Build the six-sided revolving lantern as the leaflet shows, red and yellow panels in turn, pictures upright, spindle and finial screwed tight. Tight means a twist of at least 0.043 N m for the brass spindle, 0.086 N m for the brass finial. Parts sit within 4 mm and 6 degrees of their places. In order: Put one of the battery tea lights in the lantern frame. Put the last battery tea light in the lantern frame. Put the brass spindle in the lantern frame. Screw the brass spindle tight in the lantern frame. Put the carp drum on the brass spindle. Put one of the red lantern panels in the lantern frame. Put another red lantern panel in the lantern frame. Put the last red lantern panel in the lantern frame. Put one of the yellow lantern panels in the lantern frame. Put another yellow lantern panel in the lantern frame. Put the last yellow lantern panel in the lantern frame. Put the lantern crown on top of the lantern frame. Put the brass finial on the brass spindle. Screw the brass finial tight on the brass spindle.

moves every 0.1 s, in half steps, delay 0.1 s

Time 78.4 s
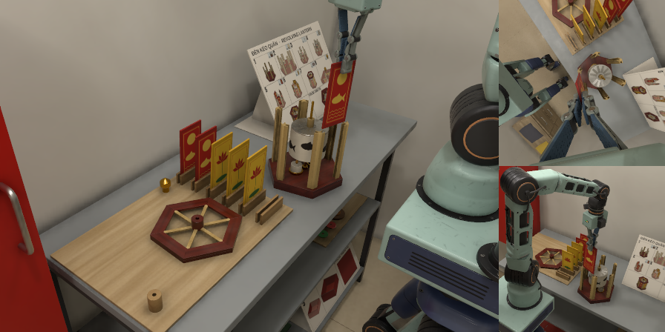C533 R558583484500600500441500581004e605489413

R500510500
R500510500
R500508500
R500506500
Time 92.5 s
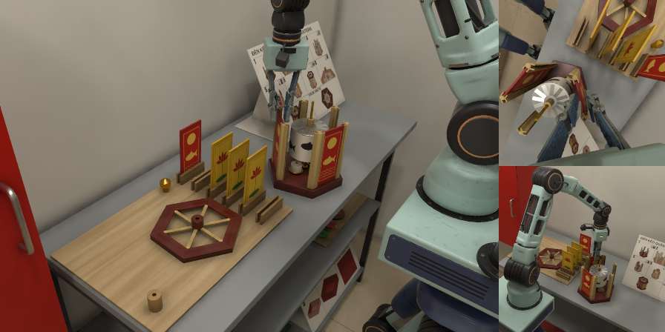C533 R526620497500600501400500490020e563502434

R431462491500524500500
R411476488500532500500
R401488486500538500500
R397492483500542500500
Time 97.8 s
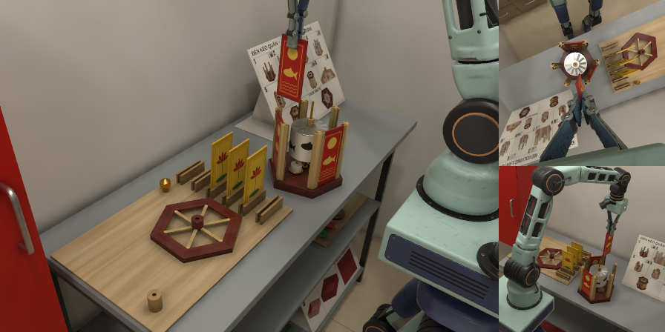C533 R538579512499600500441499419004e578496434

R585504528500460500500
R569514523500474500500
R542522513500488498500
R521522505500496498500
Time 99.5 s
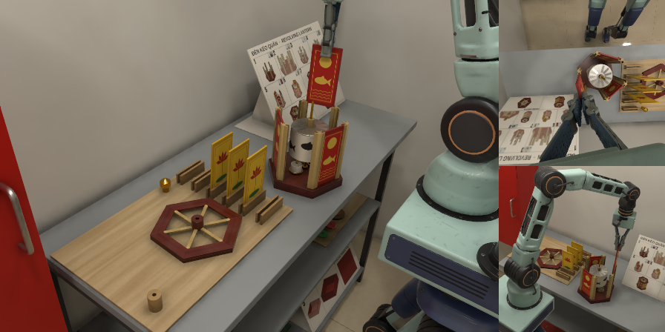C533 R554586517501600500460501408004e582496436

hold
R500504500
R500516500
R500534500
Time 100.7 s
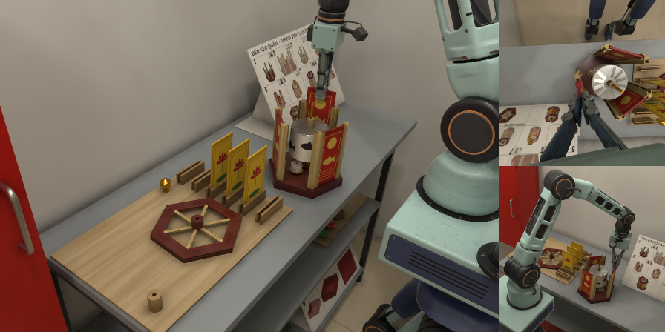C533 R554617517501600500460500408004e576501444

R500542500502500500500
R500526500
R500512500
hold
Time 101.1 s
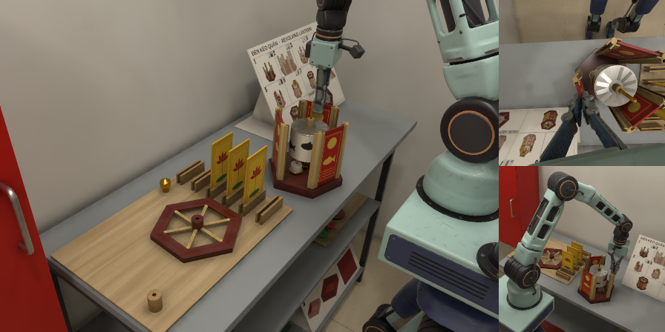C533 R554625517500600501460501408004e573503448

hold
hold
R500500500500500500514
hold
hold
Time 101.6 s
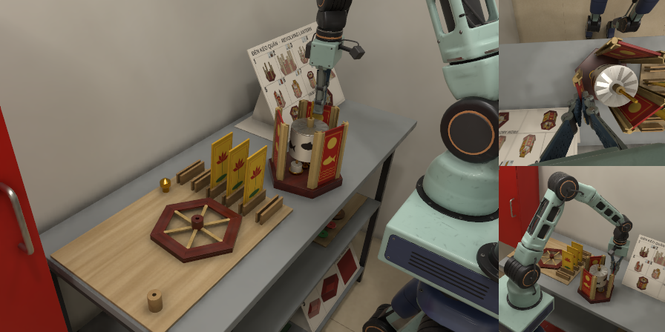C533 R554625517500600501460501408007e573504448

hold
hold
hold
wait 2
R500482500
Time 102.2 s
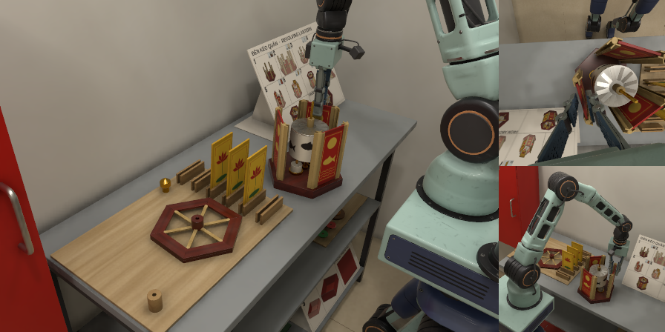C533 R554625517500600501460501408020e573504448

R500462498
R497440495
R492428489500498500510
R475428468498488500500
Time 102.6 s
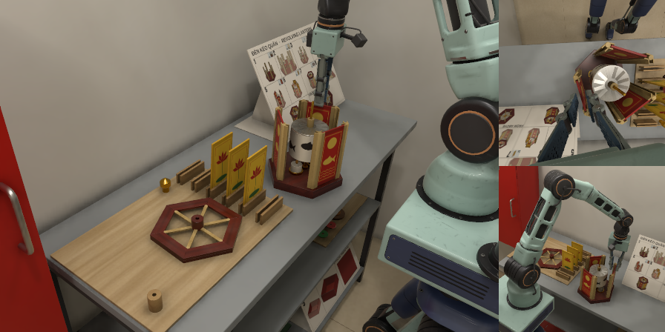C533 R553615517500600501460501408020e575501444

R460442445498474500500
R446462431498460500500
R443484424498450498500
R438500419498442500500
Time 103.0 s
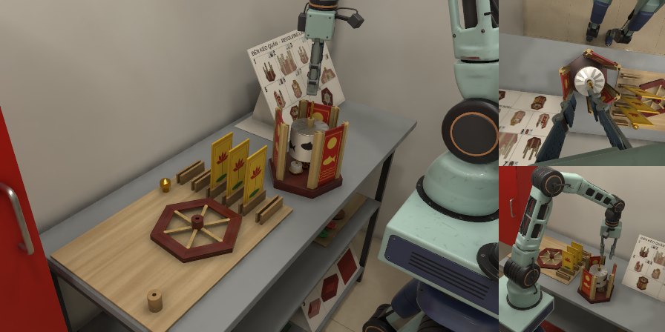C533 R544604504500600501482501402030e579496434

R438508417498436502500
R442512420498434500500
R442512422500434500500
R440514421498434502500
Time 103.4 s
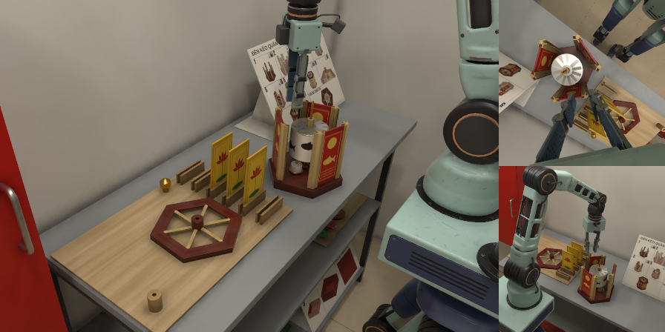C533 R531606486501600501530500405030e581494428

R442514420498436502500
R442516422498442502500
R443518424498450502500
R452520435500462500500
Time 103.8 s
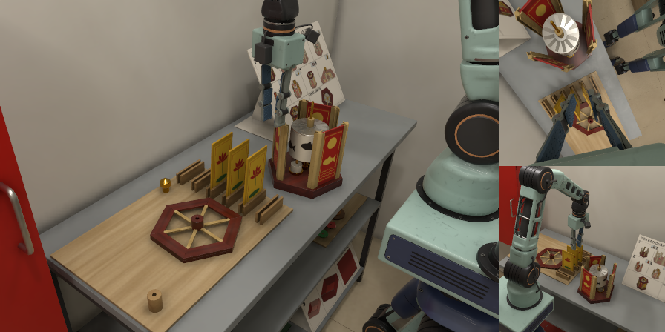C533 R518609469500600500570500429030e579494425

R461520451500474500500
R478522470498486502500
R491522491498494502500
R500514500
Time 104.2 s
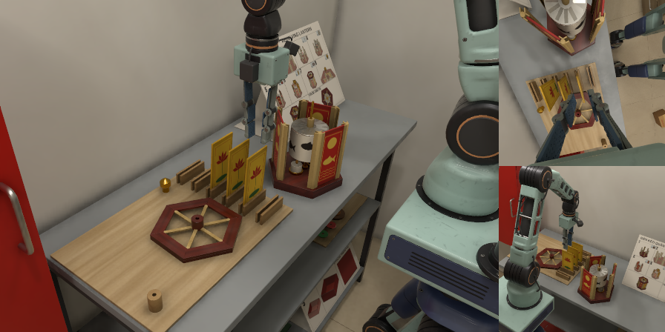C533 R511615460500600500582500442030e574495425

hold
hold
hold
R497494508
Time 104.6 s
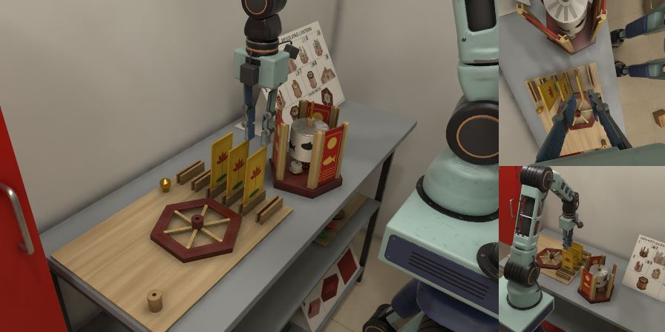C533 R511615460500600500581500442030e574495425

R492490511502502500500
R494498511
R497508506
hold
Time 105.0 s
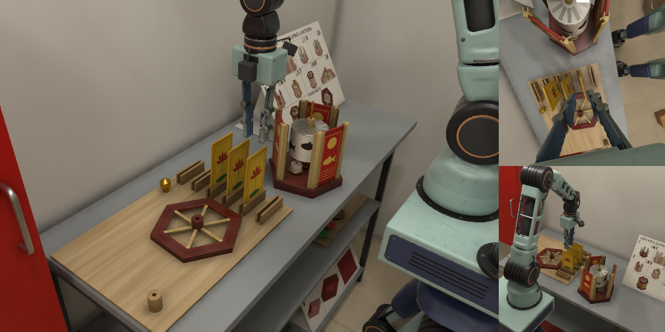C533 R510615462500600500581500441030e574495425

hold
R500500500
hold
R500502502
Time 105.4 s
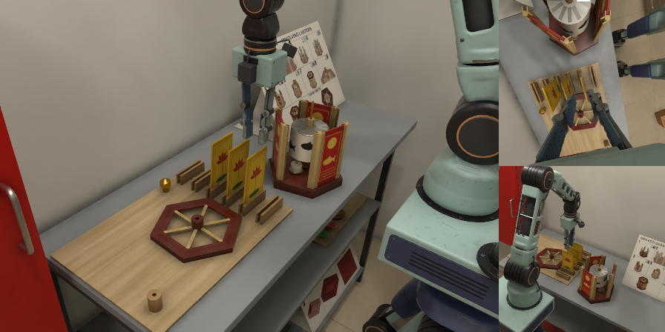C533 R510615462500600500581500441030e573496426

R503516505
R505534507
R505550507
R505556505
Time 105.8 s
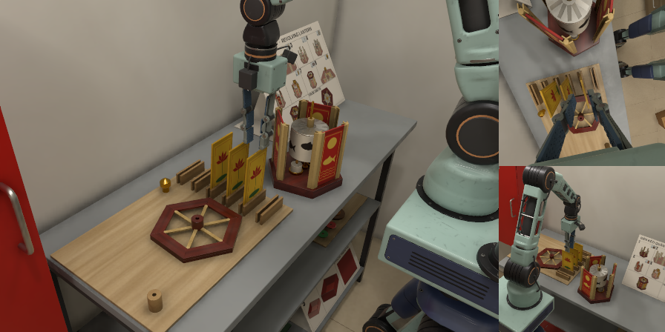C533 R511620463500600500581500441030e572496427

R504546503
R502528502
R500514500500498500500
hold
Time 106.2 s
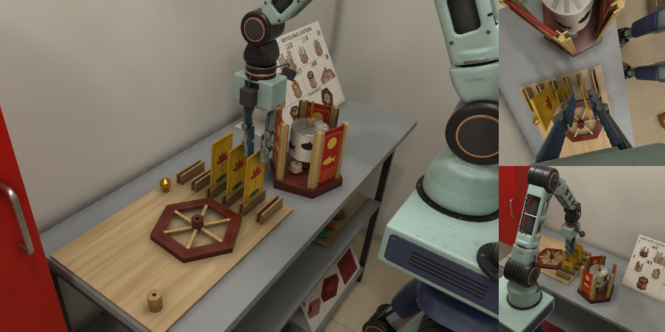C533 R511629463500600500581500442030e567499430

hold
R500498500500500500470
hold
hold
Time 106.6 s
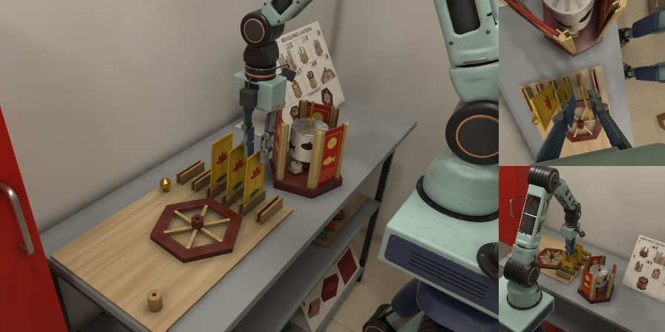C533 R511629463500600500582500442021e567499430

hold
hold
hold
hold
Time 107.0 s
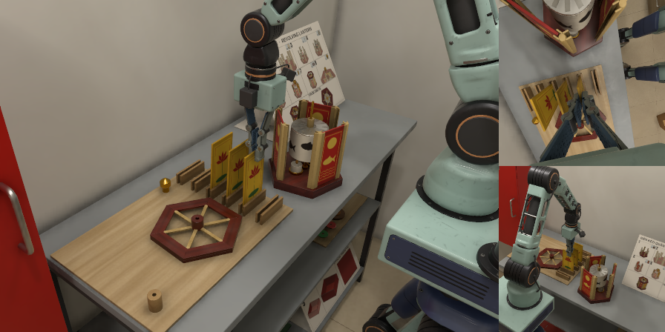C533 R511629463500600500582500442004e567499430

hold
R500482500
R500458500
R502432500
R504416503500504500500
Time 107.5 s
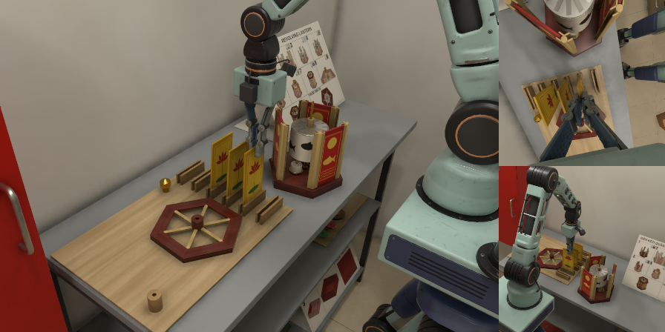C533 R511625463500600500581500442004e569498429

R511404508500514500500
R518402513498528500500
R529410519498552500500
R537424524498574498500
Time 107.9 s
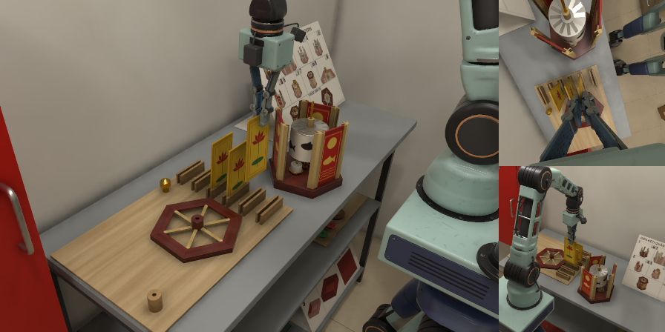C533 R513605465499600500575501433004e580493423

R544440529498584498500
R547452534500584498500
R553462535500584498500
R557466537498582498500
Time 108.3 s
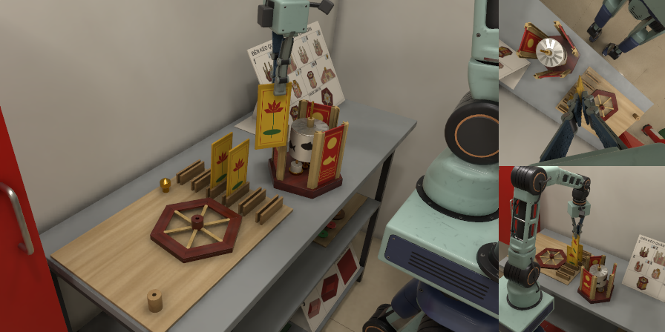C533 R523590471499600500524500403004e588491419

R555470537500572498500
R551474537500562498500
R540484527500540500500
R527496519500522500500
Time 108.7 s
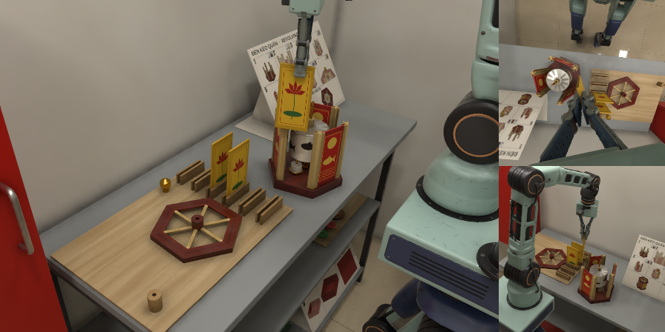C533 R536583480500600500466500406004e594490417

R513500508500510498500
hold
hold
hold
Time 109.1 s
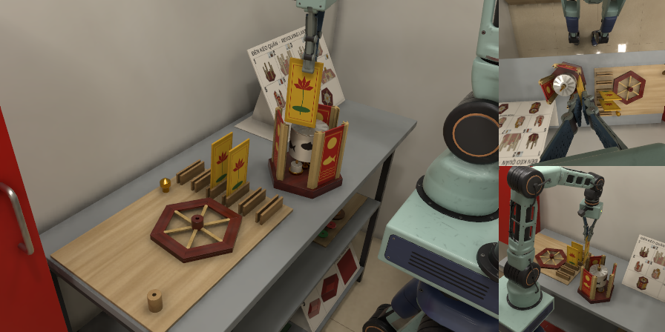C533 R539583482500600500459500409004e594490417

hold
R503504496
R505506495500500498500
R505508497
R502508498
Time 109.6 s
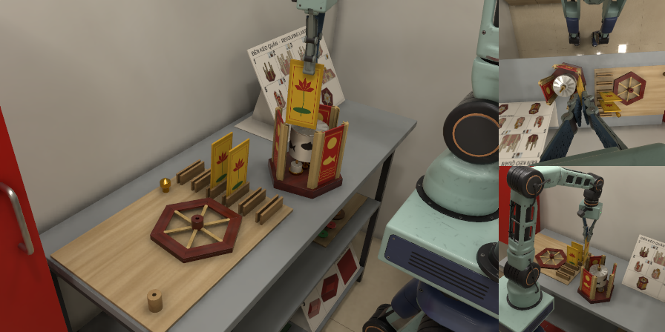C533 R539583481501600500459501409004e594490417

R500508500
R500508500
R500508500
R500508500
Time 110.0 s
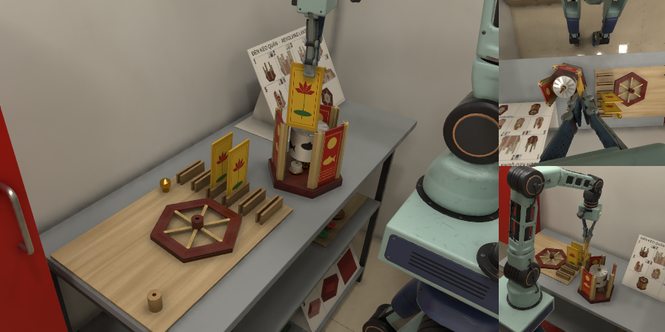C533 R539585481501600500460501409004e594490417

R500506500
R500506500
R500506500
hold
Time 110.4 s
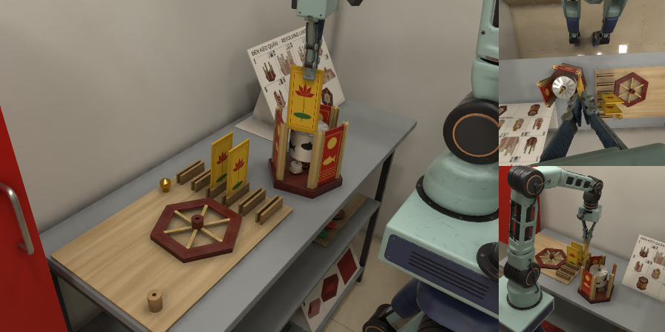C533 R539587481501600500460501409004e593490417

hold
R500516500
R500534500
R500554500
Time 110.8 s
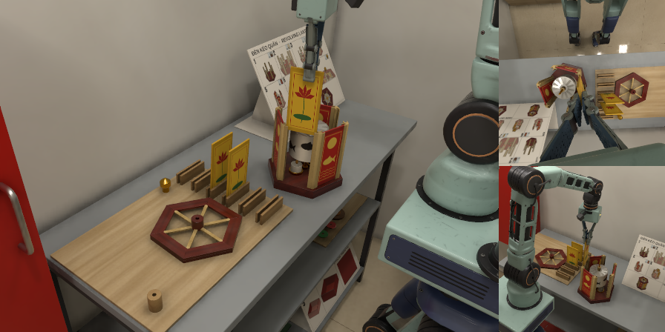C533 R539588481501600500460501409004e593490418

R500568500
R500576500
R500574500
R502576500
